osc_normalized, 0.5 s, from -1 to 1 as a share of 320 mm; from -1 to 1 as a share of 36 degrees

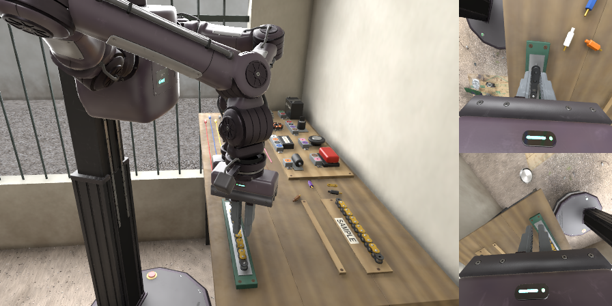R 424 -339 192, 0 0 -100, -100 9 0, 10. L 336 -43 63, 0 0 -100, 94 35 0, 17. Base. Camera 514 -845 596, -21 88 -44, 97 24 2

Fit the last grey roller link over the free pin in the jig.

[0.000, 0.000, 0.000, 0.000, 0.000, 0.000, 0.82, 0.001, 0.006, 0.001, 0.000, 0.000, 0.000, 1.00, 0.000, 0.000, 0.000]
